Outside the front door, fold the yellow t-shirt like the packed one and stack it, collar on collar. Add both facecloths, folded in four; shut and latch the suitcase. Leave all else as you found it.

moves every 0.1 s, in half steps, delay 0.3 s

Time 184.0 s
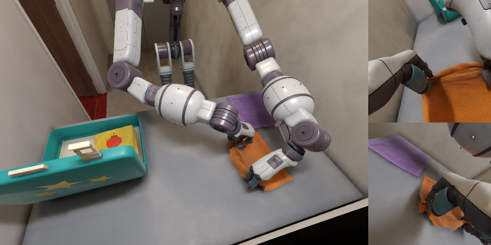C550 R561660355500600500597500523000t522548652i530569654m505568654e439607401 L571661315500600500585500552000t523452652i531431654m506433652e589597435

R442504520500498500500 L448504520e499526520
R446506520502496502500 L450504522e497526520
R448504520 L450506522500502502500
R451502516500498500500 L455504517
R451506510500498500500 L455506511500502500500
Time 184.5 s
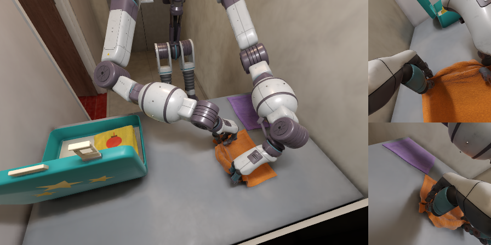C550 R547661360500600500597500525000t522548652i530569654m505568654e426608404 L558662320500600500586500551000t523452652i531431654m506433652e588604440

R452506502502496500500 L456504503
R454504495 L456504497500502500500
R456508495502498500500 L458508495
R456506493t502522492 L460506495500502500500
R458504493500498500500 L462504493500502500500
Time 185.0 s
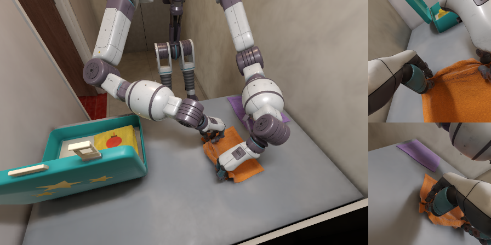C550 R534661362500600500596500528000t522548652i530569654m505568654e414608407 L546663323500600499587500549000t523452652i531431654m506433652e585609443

R461502491i499485494e470488502 L463502491500502500500
R463504491500498500500m501492496 L465504491500502500500
R465504491i499484494 L467504492
R469504492 L469502492500502500500
R473504492500498502500 L473502492
